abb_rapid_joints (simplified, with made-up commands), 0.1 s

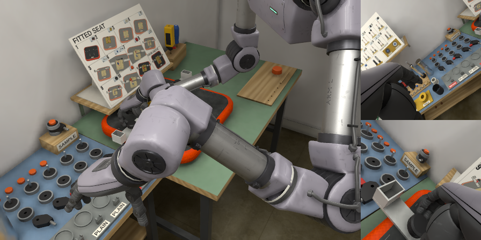R joints -7 1 80 -25 -44 43, 417 -322 78, -2 -1 -100, 87 -49 -1, 46, tips 15 16 124, 23 77 125, 5 77 125, -11 40 66, -27 38 59. L joints 10 36 124 52 -89 -18, 475 325 405, 6 6 -100, -74 67 0, 96, tips 15 12 123, 26 -105 124, 5 -106 125, -16 -106 122, -40 -102 103. Torso joints 658. Base. Camera 427 719 893, -15 -77 -62, -98 21 -3
T_ROB_R: MoveAbsJ [-7.2,0.5,80.4,-25.0,-43.6,42.8], v10, fine, tool0;
T_ROB_R: g_MoveTo 46.4;
T_ROB_R: Set_thumb [14.7,15.8,124.2];
T_ROB_R: Set_index [23.2,77.2,125.4];
T_ROB_R: Set_middle [5.0,77.1,125.1];
T_ROB_R: Set_ring [-11.3,40.1,66.2];
T_ROB_R: Set_little [-27.1,37.9,59.0];
T_ROB_L: MoveAbsJ [10.0,35.7,123.8,52.4,-89.4,-17.7], v10, fine, tool0;
T_ROB_L: g_MoveTo 96.0;
T_ROB_L: Set_thumb [15.1,12.0,123.1];
T_ROB_L: Set_index [25.9,-105.5,124.4];
T_ROB_L: Set_middle [5.0,-106.2,125.3];
T_ROB_L: Set_ring [-16.1,-106.3,121.7];
T_ROB_L: Set_little [-39.7,-102.1,103.2];
Set_torso [657.7];
Set_base [0.0,0.0,0.0];

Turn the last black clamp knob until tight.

T_ROB_R: MoveAbsJ [-8.4,6.2,85.4,2.2,-40.4,6.3], v1500, fine, tool0;
T_ROB_R: g_MoveTo 46.6;
T_ROB_R: Set_thumb [14.6,15.9,124.2];
T_ROB_R: Set_index [23.7,77.2,125.4];
T_ROB_R: Set_middle [5.0,76.9,125.0];
T_ROB_R: Set_ring [-11.4,39.9,65.7];
T_ROB_R: Set_little [-27.2,37.9,59.1];
T_ROB_L: MoveAbsJ [10.0,35.6,123.8,52.3,-89.4,-17.8], v10, fine, tool0;
T_ROB_L: Set_thumb [15.0,11.9,123.1];
T_ROB_L: Set_index [25.9,-105.4,124.4];
T_ROB_L: Set_little [-39.7,-102.0,103.2];
Set_base [0.1,0.0,0.0];
